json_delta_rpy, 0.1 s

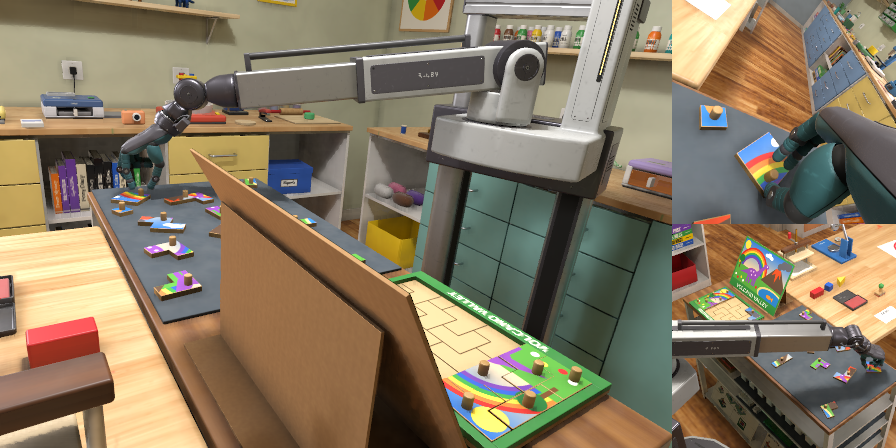R 647 -560 44, 0 0 -100, 79 -62 0, 23, tips 15 29 122, 24 67 123, 6 67 123, -9 31 79, -18 32 70. Base. Camera 1194 398 360, -76 -56 -34, -62 78 9

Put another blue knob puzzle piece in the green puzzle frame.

{"arm": {"position": {"x": 0.1, "y": 0.3, "z": -3.7}}}
